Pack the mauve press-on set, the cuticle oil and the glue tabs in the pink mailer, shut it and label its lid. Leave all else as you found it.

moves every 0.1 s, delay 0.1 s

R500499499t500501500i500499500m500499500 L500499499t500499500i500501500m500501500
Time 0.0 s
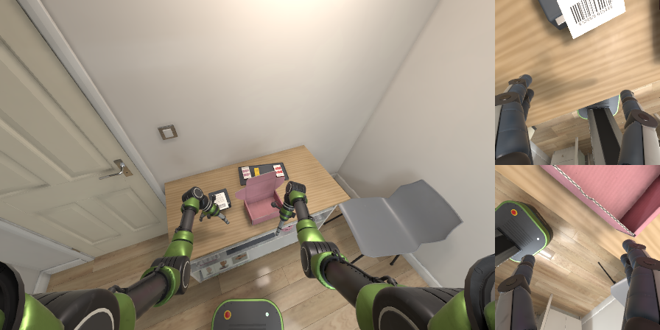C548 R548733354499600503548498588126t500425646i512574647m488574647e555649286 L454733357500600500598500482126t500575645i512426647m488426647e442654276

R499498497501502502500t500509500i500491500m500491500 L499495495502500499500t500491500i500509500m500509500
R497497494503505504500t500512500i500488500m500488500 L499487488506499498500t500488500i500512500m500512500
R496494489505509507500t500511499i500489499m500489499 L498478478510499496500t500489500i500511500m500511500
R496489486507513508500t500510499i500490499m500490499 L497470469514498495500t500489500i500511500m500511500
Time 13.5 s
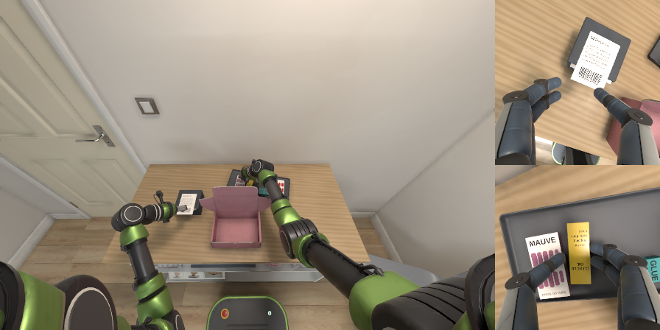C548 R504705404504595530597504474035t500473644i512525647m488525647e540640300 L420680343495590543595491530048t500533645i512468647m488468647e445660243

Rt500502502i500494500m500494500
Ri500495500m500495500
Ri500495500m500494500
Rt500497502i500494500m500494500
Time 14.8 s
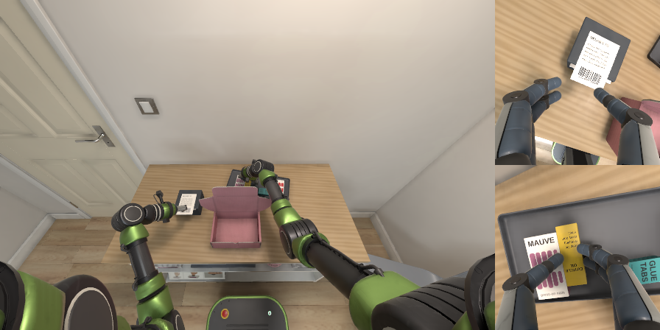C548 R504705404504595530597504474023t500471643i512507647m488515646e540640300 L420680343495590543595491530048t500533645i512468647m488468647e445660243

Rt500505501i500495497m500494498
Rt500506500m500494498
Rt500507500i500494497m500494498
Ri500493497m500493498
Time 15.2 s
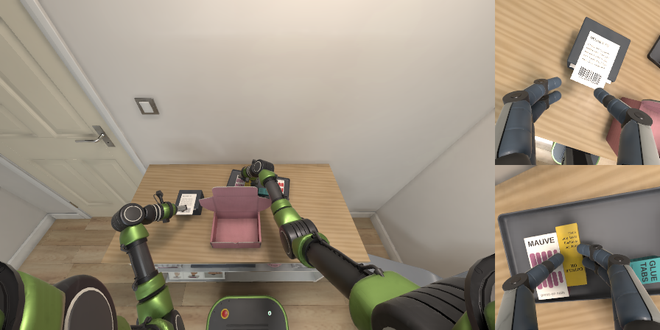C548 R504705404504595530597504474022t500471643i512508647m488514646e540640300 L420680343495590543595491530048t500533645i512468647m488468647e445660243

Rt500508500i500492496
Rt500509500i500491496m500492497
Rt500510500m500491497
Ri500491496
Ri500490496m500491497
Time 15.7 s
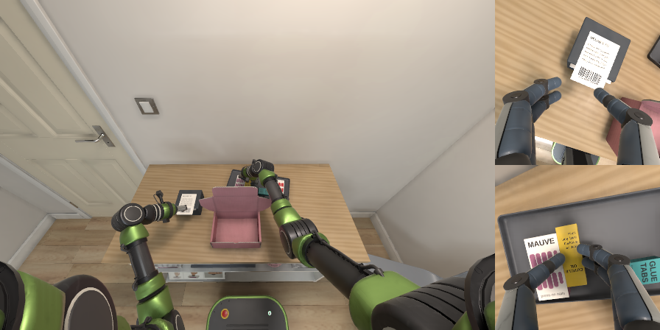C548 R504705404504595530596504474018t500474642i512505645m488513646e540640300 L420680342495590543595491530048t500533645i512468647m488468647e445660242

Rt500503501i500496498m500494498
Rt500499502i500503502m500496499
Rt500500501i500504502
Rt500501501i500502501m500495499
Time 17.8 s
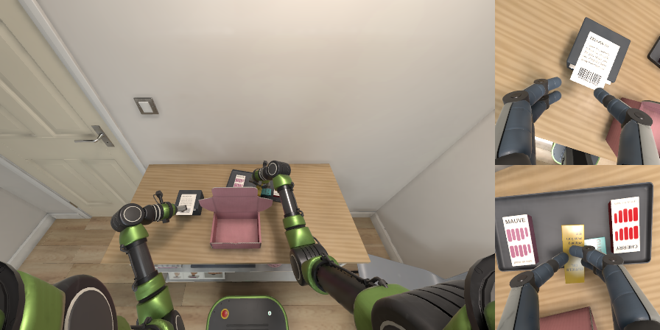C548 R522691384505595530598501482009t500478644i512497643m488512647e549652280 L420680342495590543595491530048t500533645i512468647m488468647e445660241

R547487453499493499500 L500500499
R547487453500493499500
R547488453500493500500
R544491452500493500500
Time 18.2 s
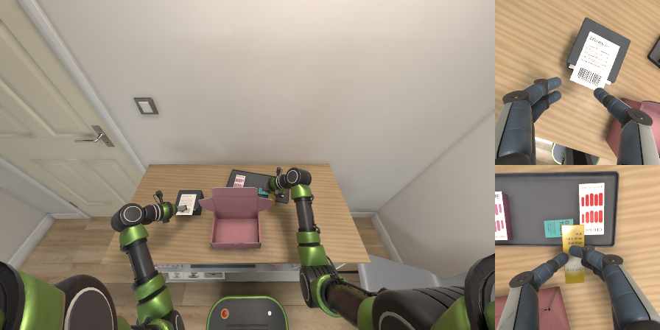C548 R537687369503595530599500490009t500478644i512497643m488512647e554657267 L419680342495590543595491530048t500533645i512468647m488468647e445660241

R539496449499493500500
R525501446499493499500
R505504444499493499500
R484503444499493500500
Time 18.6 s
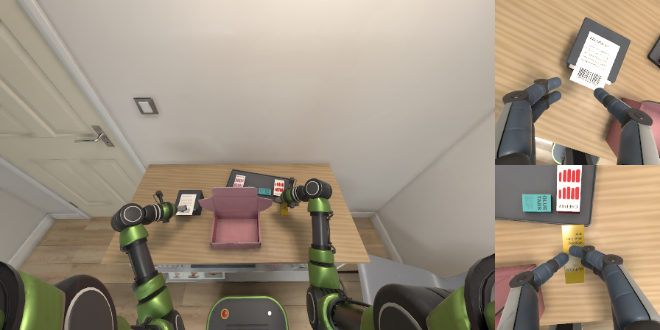C548 R546687352500595530600500498009t500478644i512497643m488512647e555659253 L419680342495590543595492530048t500533645i512468647m488468647e445660241

R469500447499493500500
R461496450499493500500t500502500i500502501m500493497
R458494451500493500500t500501500i500503502
R460493455500493500500t500502499i500502501
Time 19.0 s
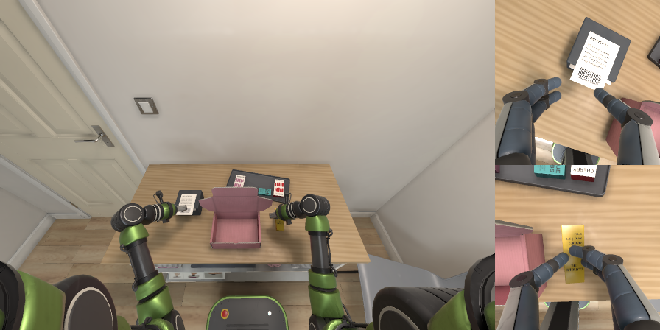C548 R535686335499596529600500506010t500477644i512498643m488511646e555660238 L419680342495590543595492530048t500533645i512468647m488468647e445660241

R465494461500494501500t500504499m500492497
R475496472t500506498i500498499m500492497
R486498484t500507498m500491497
Rt500503499i500501500m500494497
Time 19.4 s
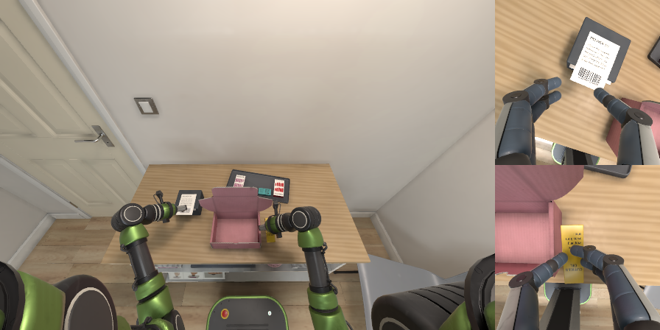C548 R525684325497595530599500511010t500477644i512498643m488511647e557659230 L419680342495590543595492530048t500533645i512468647m488468647e445660242

Rt500499500i500504501m500496498
hold
hold
R495491499t500501500i500501501
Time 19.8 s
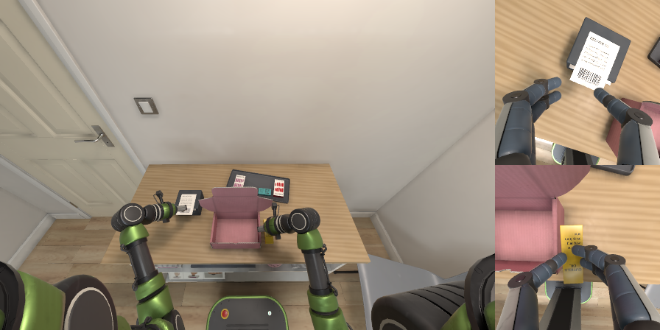C548 R525684324496596529599501511013t500475644i512501644m488510646e557659229 L419680342495590543595492530048t500533645i512468647m488468647e445660241

R487484501499500500500
R473484505498501500500
R460490509498502500500
R451496510497502500500
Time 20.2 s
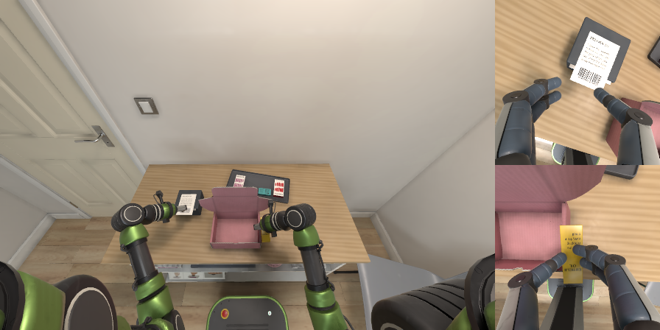C548 R517680326497596528600500510013t500475644i512502645m488510646e556660235 L419680342495590543595492530048t500533645i512468647m488468647e445660242

R447500511497502500500
R451508511497502500500t500503499i500499499m500497499
R459517510498502500500t500504499i500498499m500496499
R473529508t500506498i500497498m500495498
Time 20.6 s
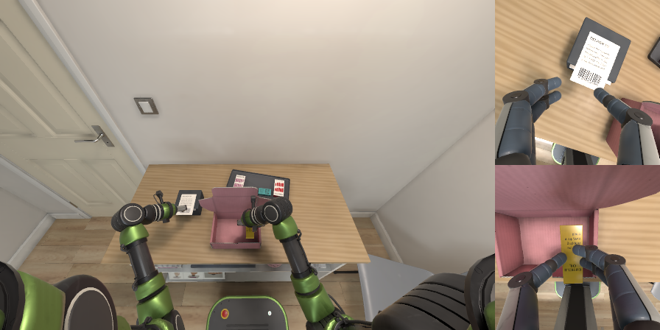C548 R501683330498597524600500507013t500476644i512501644m488510646e554660245 L420680342495590543595492530048t500533645i512468647m488468647e445660241

R486538506t500506498i500497498m500493497
R496543504t500507498i500497499m500492497
R500544503t500508498i500497499
R501536502
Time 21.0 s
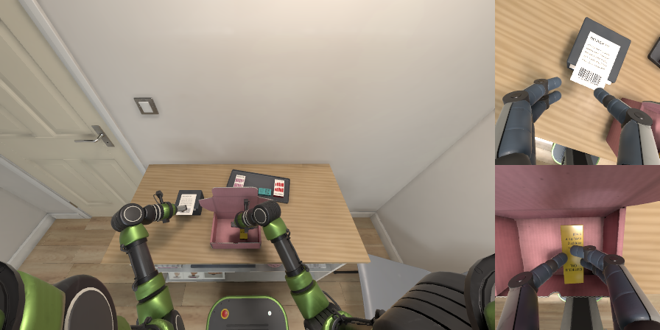C548 R498698332498597524600500507010t500477644i512497643m488511647e554660244 L419680342495590543595492530048t500533645i512468647m488468647e445660241

R501527501
R501519501t500505499i500501501m500492497
R501515500t500501500i500504502m500494498
R500509500t500499500i500505502m500496498
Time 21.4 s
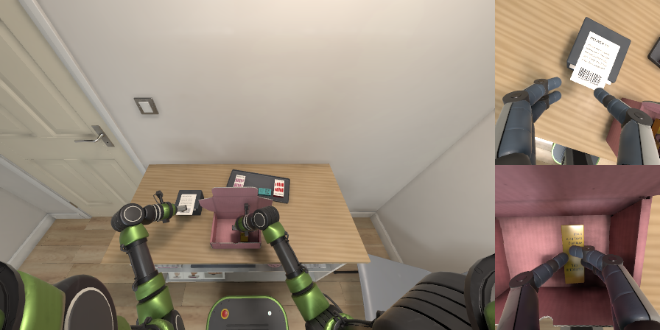C548 R498704333498597524600500507010t500478644i512498643m488511647e554660244 L420680342495590543595491530048t500533645i512468647m488468647e445660241

Rm500496498
Rt500502500i500501501m500496499
Rt500504499i500499500m500496499
Rt500505499i500497499m500495499
Rt500503499i500499499m500496499
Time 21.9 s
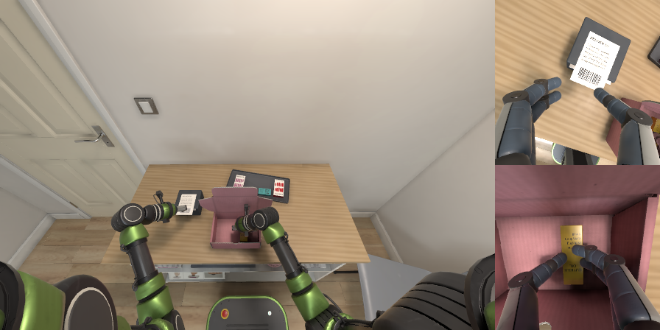C548 R498705333498597524600500507012t500476644i512499644m488510645e554660244 L419680342495590543595492530048t500533645i512468647m488468647e445660242

Ri500502500m500497499
Rt500501500i500512502m500505500
Rt500496502i500522503m500513502
Rt500495502i500523502m500516502
R501502499t500494502
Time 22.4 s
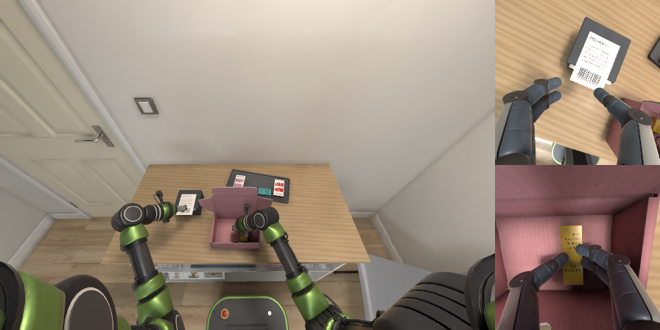C548 R497705333498597524600501507020t500478644i512514646m488517646e554660244 L419680342495590543595492530048t500533645i512468647m488468647e445660241

Rt500494502
Rt500494502
Rt500495502
Rm500502500
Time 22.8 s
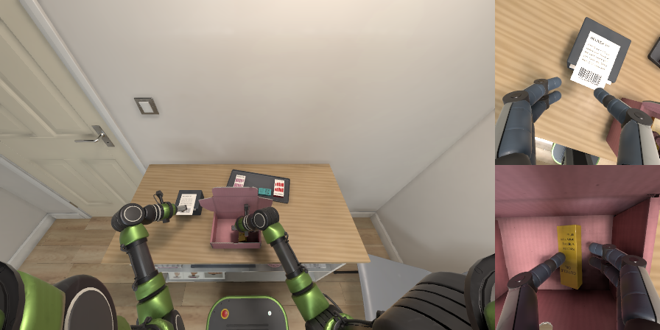C548 R497705333497597524600501507037t500471646i512525647m488525647e554660244 L420680342495590543595491530048t500533645i512468647m488468647e445660242

Rt500500501
Rt500501500
Rt500502500
R502497498t500503500
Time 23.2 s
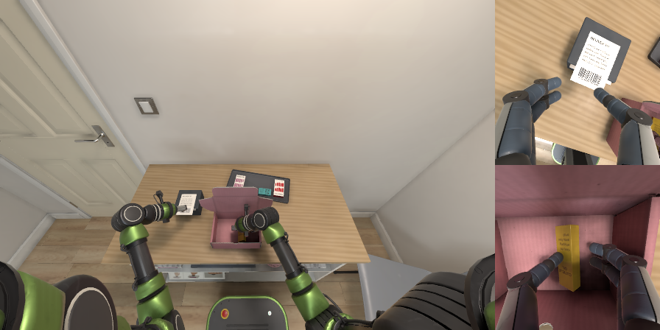C548 R497705333497597524600501507038t500470646i512526647m488525647e554660244 L420680342495590543595491530048t500533645i512468647m488468647e445660241

R502489498t500503500
R502479497t500503500
R501470496t500502499
R500463492t500501499
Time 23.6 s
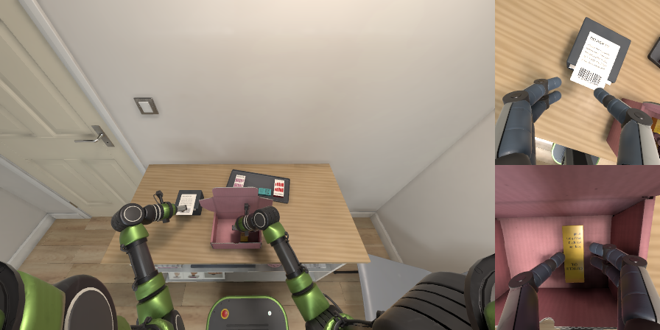C548 R498701332498597524600501507036t500473646i512526647m488526647e554660244 L419680342495590543595492530048t500533645i512468647m488468647e445660241

R500458487m500499500
R499459482
R499466478
R499477481
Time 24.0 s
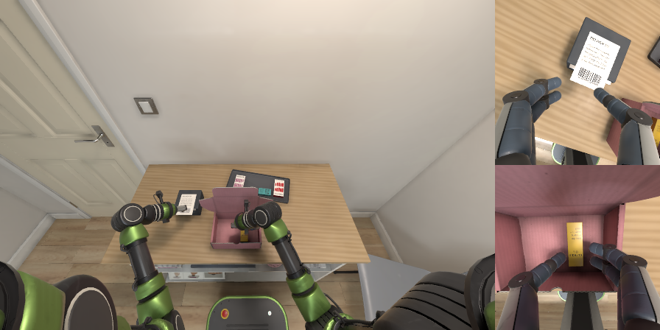C548 R497688328498597524600501507035t500474645i512526647m488526647e555660243 L420680342495590543595491530048t500533645i512468647m488468647e445660241

R500487488
R500494494
hold
hold
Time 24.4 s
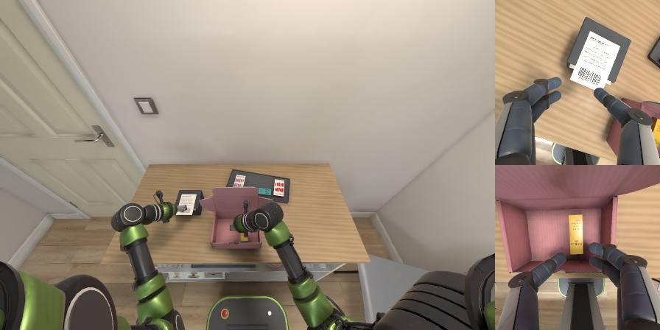C548 R497683325498597524600500507034t500474645i512526647m488525647e555660242 L419680342495590543595491530048t500533645i512468647m488468647e445660241

hold
B500503499
B500512495
B500524489
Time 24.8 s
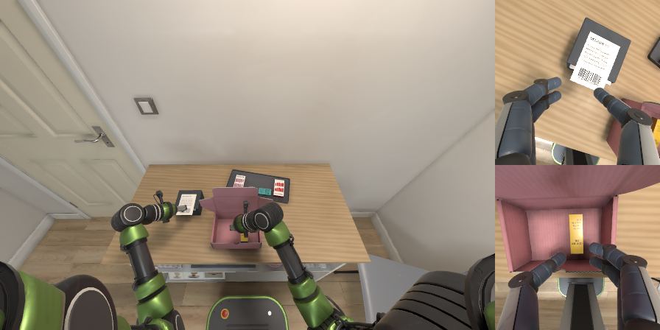C548 R496683325498597524600501507034t500474645i512526647m488525647e554660242 L419680342494590543595492530048t500533645i512468647m488468647e443660241

B501537483
B502547479
B502554476
B501558475
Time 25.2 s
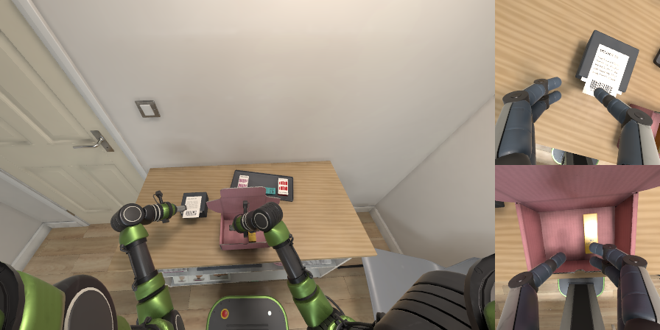C548 R497683325498597524600500507034t500474645i512526647m488525647e555660242 L419680342495590543595492530048t500533645i512468647m488468647e445660242

B501559474
B502556474
B502551477
B501544481
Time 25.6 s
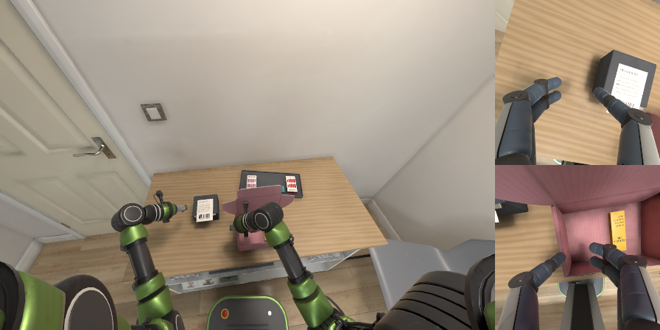C548 R498683325498597524600500507034t500474645i512526647m488525647e556660242 L420681342495590543595491530048t500533645i512468647m488468647e446660242

B501534485
B501521490
B500508496
hold
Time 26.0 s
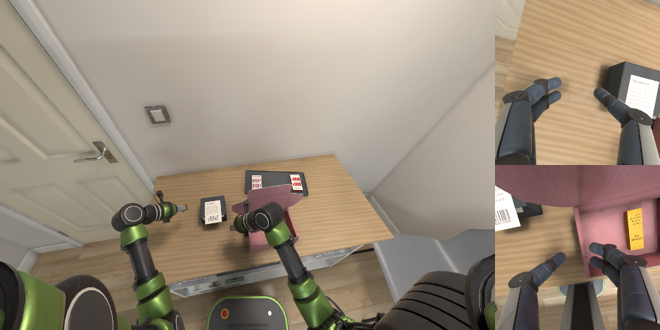C548 R499683325498597524600500507034t500474645i512526647m488525647e558660241 L421681342495590542595491530048t500533645i512468647m488468647e447660241

hold
hold
hold
hold
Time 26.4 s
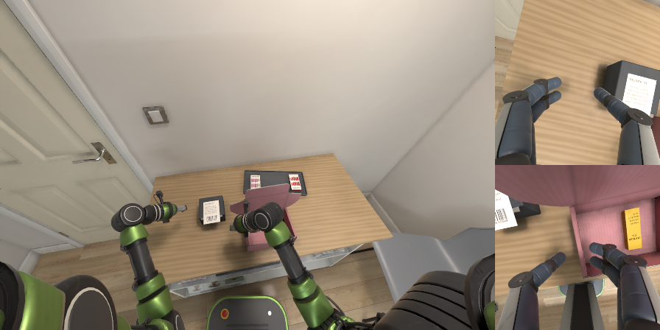C548 R497683325498597524600500507034t500474645i512526647m488525647e555660242 L419680342495590543595492530048t500533645i512468647m488468647e445660241

hold
hold
hold
R514499501501501500500t500495500i500504500m500504500 L514499507500501500500t500504501i500496500m500496500
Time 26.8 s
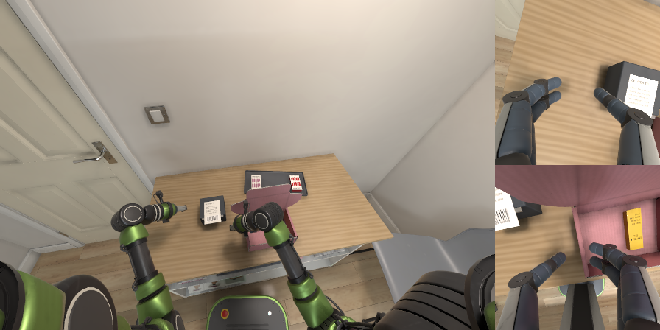C548 R497683325498597524600500507034t500474645i512526647m488525647e555660242 L419680342495590543595491530048t500533645i512468647m488468647e445660241

R528499504502502500500t500487500i500512500m500512500 L526500516499503501500t500510501i500490500m500490500
R544499506503504500500t500480500i500520500m500520500 L541501526498504501500t500509500
R554500508503505500500t500483500i500518500m500518500 L550502533498505501500
R560500509504505500500 L556502536498505501500
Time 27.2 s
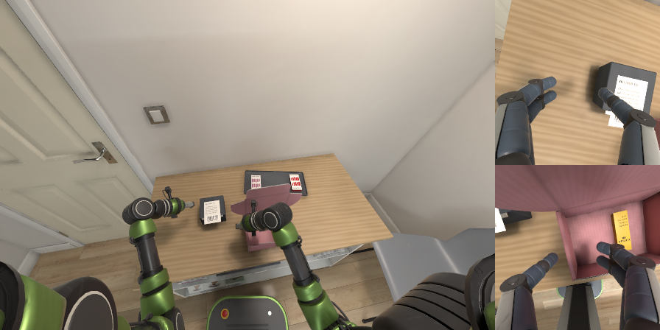C548 R509683327499596527600500504070t500456646i512543647m488542647e557660237 L430681349495591541596493527066t500542646i512459647m488459647e444660245

R562500509504506499500 L558501537499506501500
R563499509504506499500 L558501537499506501500
R563499509504506499500t500499500 L558501537499506501500
R563499510504506499500 L558501537498506500500
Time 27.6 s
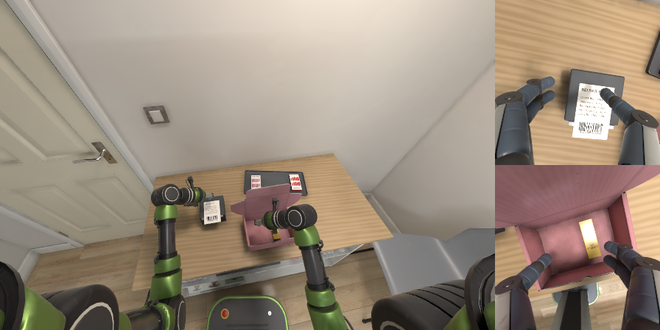C548 R530683330500595531600501497078t500452645i512547647m488547647e556659232 L449682362496592539598495521068t500543645i512459647m488458647e443659255

R563500510505506499500 L558501537498506500500
R563500510505506499500 L558502537498506501500
R562500511504505499500 L558503536498506501500
R561500514504505499500 L559505536499506501500
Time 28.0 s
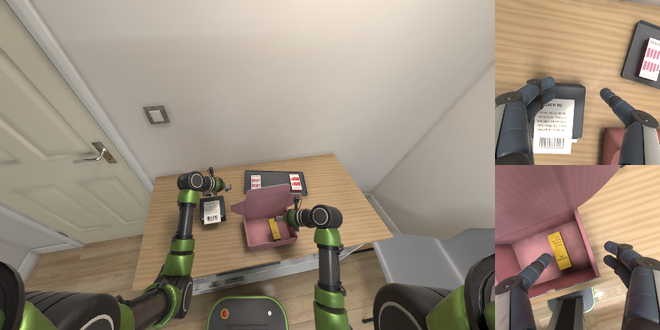C548 R550683334502593536600501491079t500452645i512547647m488547647e552659232 L469683374497593537599497514068t500543645i512458647m488458647e446656269

R561501517504505499500 L559507535499506500500
R559502521504505499500 L559509534499506501500
R556503522504505498500 L558510533499506501500
R549503521504504498500 L558511533499506501500
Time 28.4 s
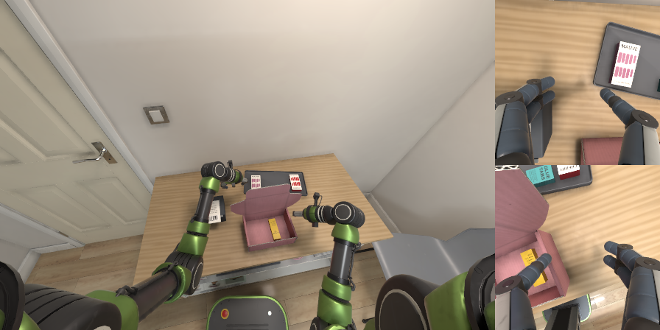C548 R570684340505592540599501486079t500452645i512547647m488547647e553660240 L488686386498594535600499508068t500543645i512458647m488458647e453651282

R539502517 L558511533499506500500
R525501511502502499500 L556511532499506500500
L552513530499505500500
L537519522499504500500
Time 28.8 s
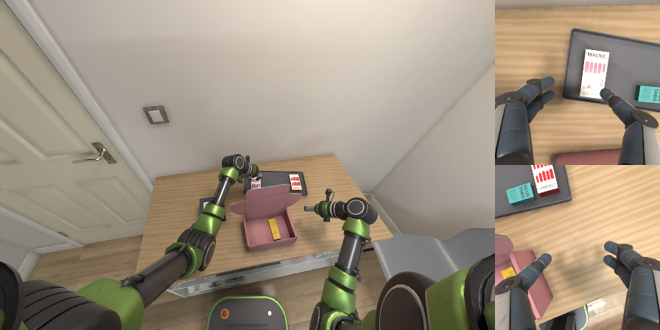C548 R580685345507591542599500483079t500452645i512547647m488547647e555660245 L507690396500594533600500501068t500543645i512458647m488458647e462641296

L521524514
L507520506500501500500
L501511502
hold
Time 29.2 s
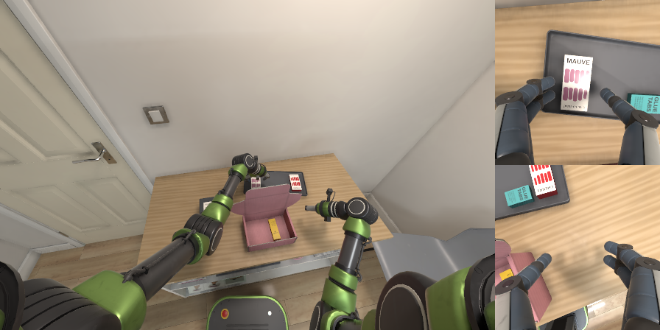C548 R580685345507591542599500483079t500452645i512547647m488547647e555660245 L513697400500595532600500499068t500543645i512458647m488458647e465636301

hold
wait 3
R498499499 L498499499
L497499499
R498499499
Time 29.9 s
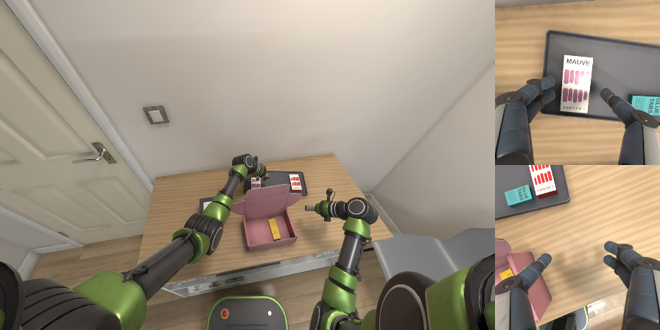C548 R580685345507591542599500483079t500452645i512547647m488547647e555660245 L513697400500595533600500499068t500543645i512458647m488458647e465636301

hold
hold
hold
R499499499 L499508500
L499517501
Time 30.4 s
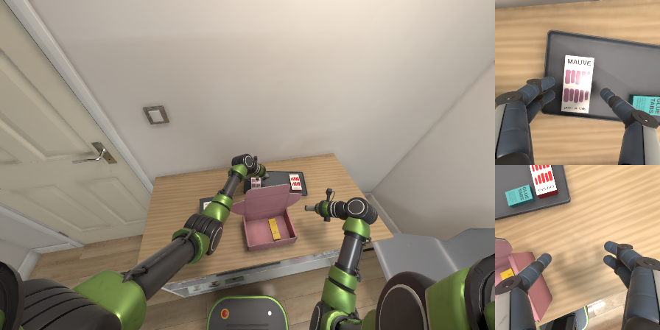C548 R580685345507591542599500483079t500452645i512547647m488547647e555660245 L512697400500595533600500499068t500543645i512458647m488458647e465636301

L499521502
L500520501
L500518501
L499517500
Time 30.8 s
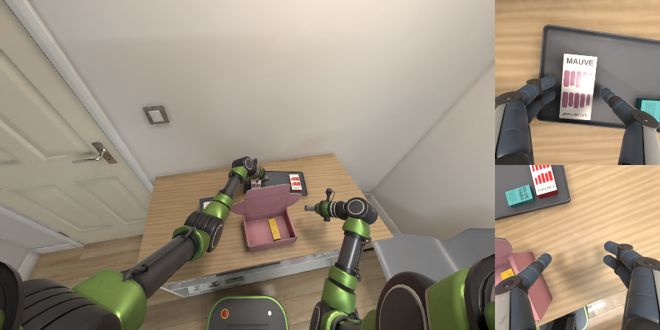C548 R580685345507591542599500483079t500452645i512547647m488547647e555660245 L512704401500595532600500499068t500543645i512458647m488458647e466634303

L499512500
hold
hold
hold
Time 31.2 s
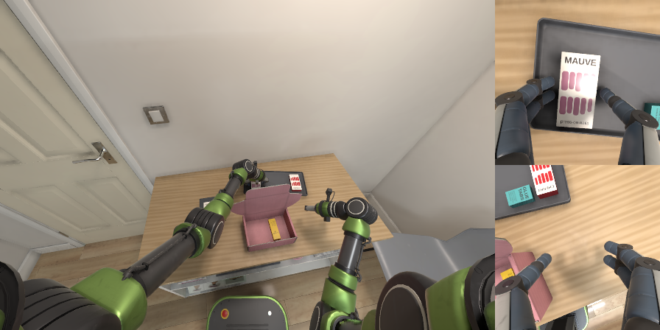C548 R580685345507590542599500483079t500452645i512547647m488547647e555660245 L512708402500595533600501499068t500543645i512458647m488458646e466633305

hold
R504500514497499500500 Lt500495500i500505500m500505500
R507501529495497500500
R507503546492496501500 Lt500495500i500505500
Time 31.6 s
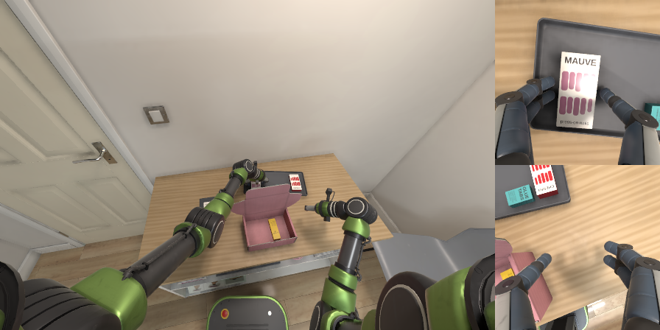C548 R581685347507591541599500483079t500452645i512547647m488547647e558660250 L512708402499594533600501499064t500541645i512461647m488459646e466632305

R502504556491495501500 Lt500495500i500505500m500505500
R489504558490494501500 Lt500495500i500505500
R473504556491493500500 Lt500495500i500505500m500500501
R460504551492494500500 Lt500499500i500501500m500501501
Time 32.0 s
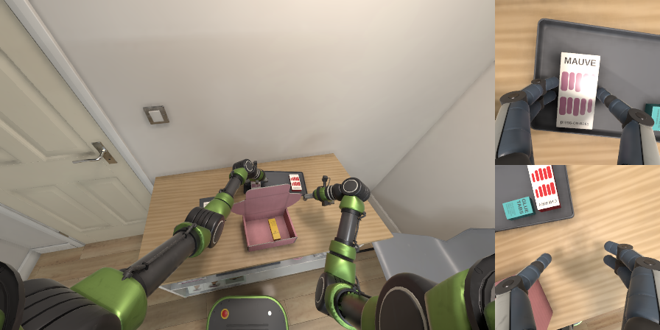C548 R580687365503595531599500489079t500452645i512547647m488547647e565655270 L512708402499595533600501499056t500535646i512465647m488460646e466632305

R453504548493494500500 L499500497t500495499i500505499m500505500
R449505544493494501500 L499493497t500490498i500509498m500510499
R448506543493494501500 L499484497t500487497i500511498m500512499
R448508539494494501500 L497469495m500508499
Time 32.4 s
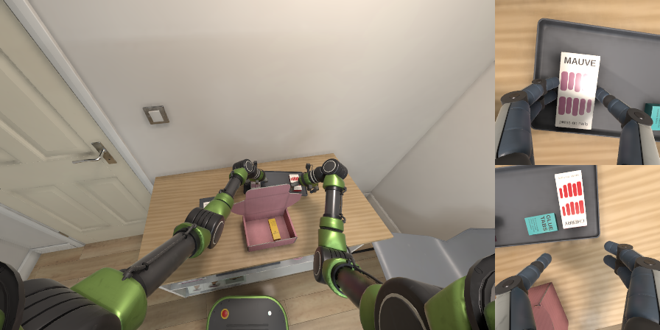C548 R566689380501598522600499497079t500452645i512547647m488547647e563649286 L512707401499595532600501499051t500533645i512466647m488465646e466634303

R452510535495495501500 L492459490t500487497i500514497m500508499
R464516525497496500500 L479461478500499500500
R479522514498498500500 L466468467
R491519505 L456476459500498500500
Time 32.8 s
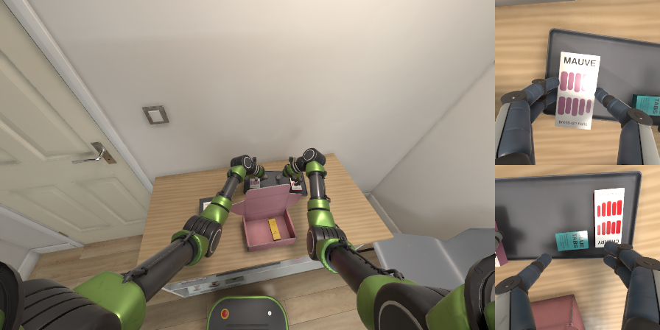C548 R551694391500599516600500502079t500452645i512547647m488547647e560642297 L509695397500594533600500500050t500533645i512466647m488465646e462641295

R497510501 L452480455500498500500
L450482454500497500500
L450483454
L450483454500498500500
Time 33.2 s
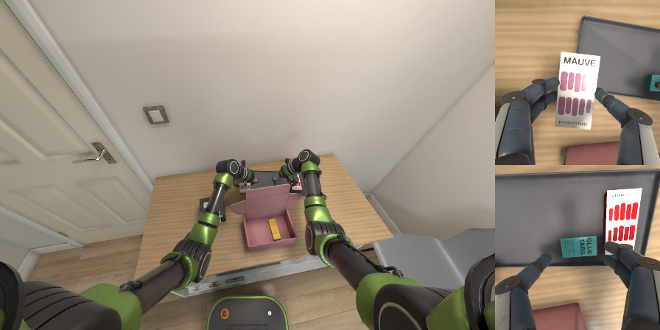C548 R550697393500599515600500502079t500452645i512547647m488547647e560641298 L493688383500594533600500502050t500533645i512466647m488465646e453652280

L450483454500498500500
L450483454500498501500
L451483454500497501500
L452483453
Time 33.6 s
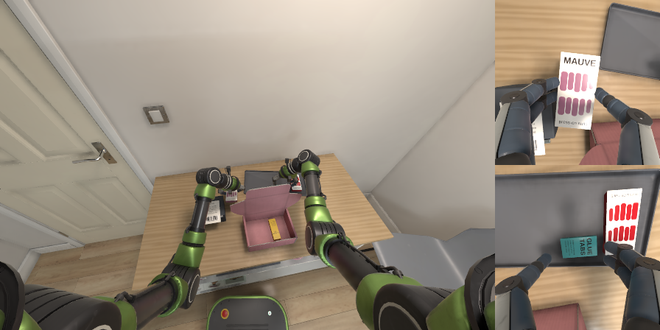C548 R550697393500599515600500502079t500452645i512547647m488547647e560641298 L477683369499594534600500504050t500533645i512466647m488465646e447657265

L454484451500497500500
L461485447
L472486442499497501500
L489488438499497501500
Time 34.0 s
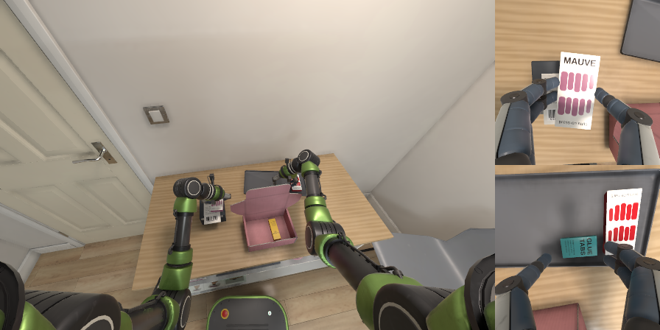C548 R550697393500599515600500502079t500452645i512547647m488547647e560641298 L462678353498594535600499507050t500533645i512466647m488465646e444660250

L505491436499497501500
L521494438
L534497442500498500500
L544501450500498500500
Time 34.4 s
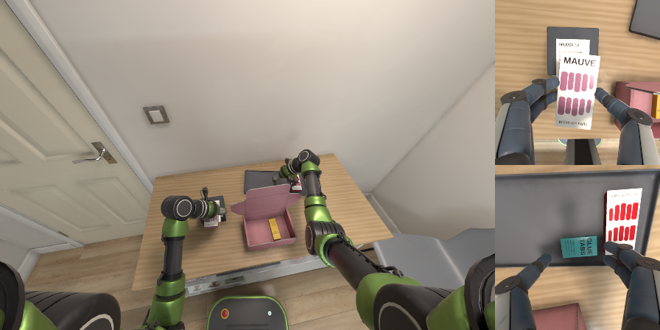C548 R550697393500599515600500502079t500452645i512547647m488547647e560641299 L464675332496594534599500510050t500533645i512466647m488465646e443659232

L552504459500497500500
L558507473499497499500
L562510487
L564513502499498499500
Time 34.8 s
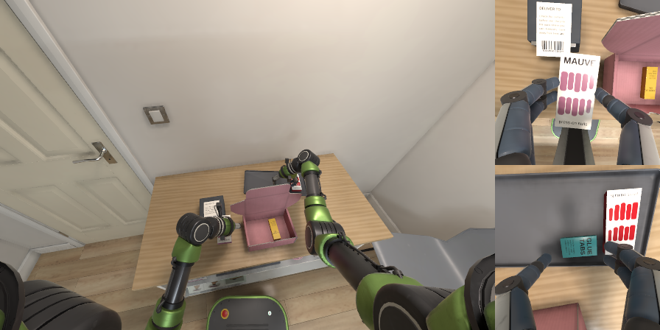C548 R550697393500599515600500502079t500452645i512547647m488547647e560641299 L481676320495594533599501513050t500533645i512466647m488465646e437658227

L564515513500498499500
L563515520500498499500
L560515523500498499500
L553513521
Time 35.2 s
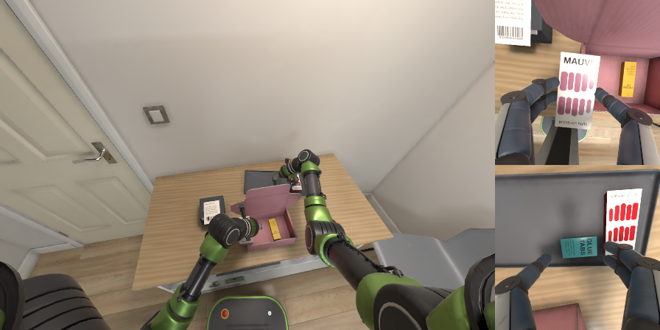C548 R550698393500599515600500502079t500452645i512547647m488547647e560641299 L502681324494594533599501516050t500533645i512466647m488465646e442660239

L543511518499499499500
L527506512
L513503506
hold
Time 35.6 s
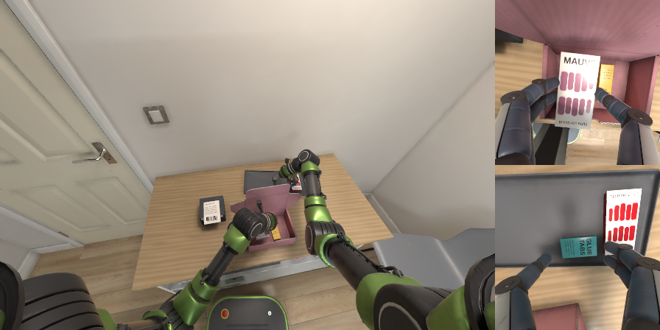C548 R550698393500599515600500502079t500452645i512547647m488547647e559641298 L515685329494595532599501517050t500533645i512466647m488465646e448660247

hold
hold
R499508500 L500513501
R499516500500501500500 L501527503
